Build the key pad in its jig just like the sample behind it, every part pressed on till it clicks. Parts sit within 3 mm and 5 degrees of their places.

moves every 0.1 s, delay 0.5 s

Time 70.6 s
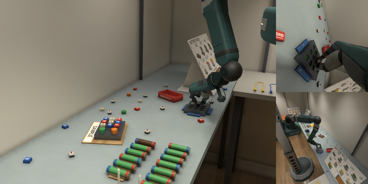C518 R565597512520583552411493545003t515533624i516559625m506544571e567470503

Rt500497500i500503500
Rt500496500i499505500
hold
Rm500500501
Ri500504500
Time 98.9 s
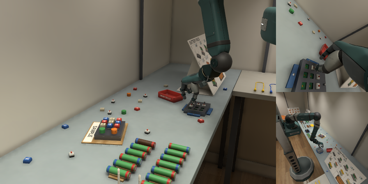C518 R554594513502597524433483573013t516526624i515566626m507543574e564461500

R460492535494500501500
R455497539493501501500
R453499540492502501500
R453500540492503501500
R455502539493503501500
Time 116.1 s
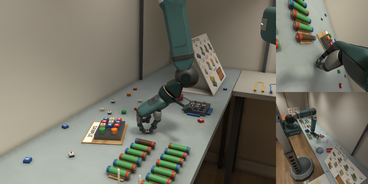C518 R509602455495594533401500484002t515535624i516560625m506544569e526464450

Rt500499500i500501500
Rt501497500i500503500
Rt501496500i500504500
Rt500497500
Rt500497500
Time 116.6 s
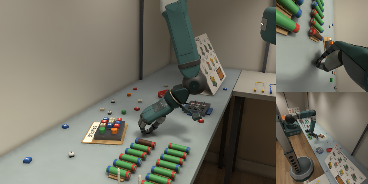C518 R509602455480584550407500462003t514534624i515561625m506544569e525470448

hold
R500500500i499501500
hold
R500499500m500500501
Rm500500502
Rm500499503
Rm500499503
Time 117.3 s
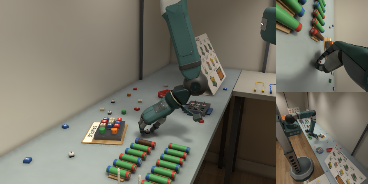C518 R509602455480584550407500462010t515529624i515565625m506544569e525470448

Rm500500502
Rm500500502
Rm500500502
R499500500501499501500t500505500i500495500
hold
Rt500505500i501495500
Rt500501500i500498500
Rt500502499i500497499m500500499
Rt500503499i500496499m500500498
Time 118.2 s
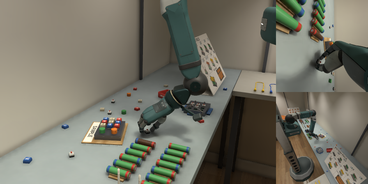C518 R509602455480584550407500462010t515529624i515565625m506543574e525470448

Rm500500497
R500502501
R501501501
R501491500
R502480501500501500500m500500499
R509470508500503501500
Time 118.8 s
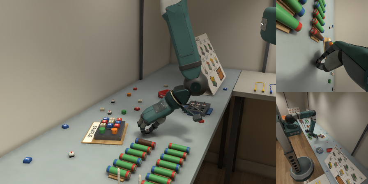C518 R509602455479584550408500462003t515534624i516560625m506543573e525470448

R519466517499507501500
R530473526499511502500
R539482533499514502500
R542491536500516502500
R542496537500517503500
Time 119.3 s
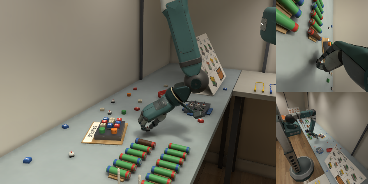C518 R510597456479584551407500462003t515534624i516559625m506543571e526463449

R543499537500518503500
R542500537500519502500
R542501537500519502500
R541500536501520503500
R540500535501519502500
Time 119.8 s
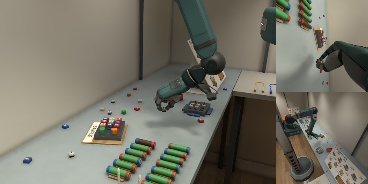C518 R528586471488584553401496485003t515534624i516559625m506543570e533459467

R539501533501518502500t502503499i500498499
R536504531501517502500
R532508528500515501500
R524515521500511501500
R516520513501507500500
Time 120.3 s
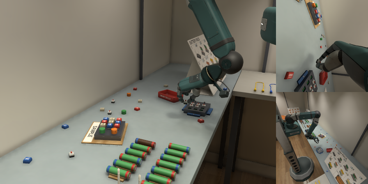C518 R553586491505584554403490524003t515534624i516559625m506543570e550465490

R508520506
R503515502500501500500
R501508500
hold
Rt499502500
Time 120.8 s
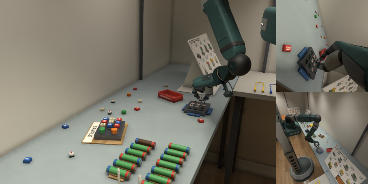C518 R568592503516584552412488546002t516534624i516560625m506543570e565471502

hold
R499500500500499499500
R499501500501496496500
R499502500502493493500
R499502500501495494500
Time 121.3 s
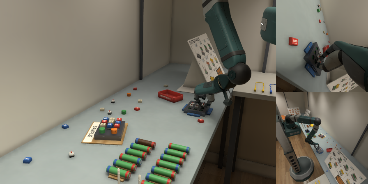C518 R568596504516584552413488547003t516534624i516559625m506543570e566476502

R500502500
hold
R500500500500500500500i500499500
R500500500t500501500
Rt500499500i500501500
